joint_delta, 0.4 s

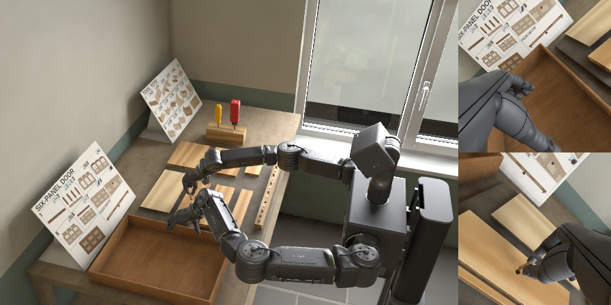R joints 83 21 -87 43 -112 51 -152, 745 -197 887, 0 0 -100, 100 1 0, 0, tips 13 32 105, 13 47 106, 5 38 55, -8 35 48, -18 34 44. L joints 92 22 -92 75 60 -68 61, 666 66 955, 1 -1 -100, -100 -1 -1, 81, tips 12 10 103, 18 -89 104, 4 -90 106, -10 -90 103, -24 -88 86. Torso joints 668. Base. Camera 201 1147 2134, 22 -78 -58, -96 -28 2

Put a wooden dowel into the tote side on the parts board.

R494510497517490486515500t501510497i502490496m500499500r500500500l501499501 Lt500500500i500500500m500500500r500500500l500500500 B500500500
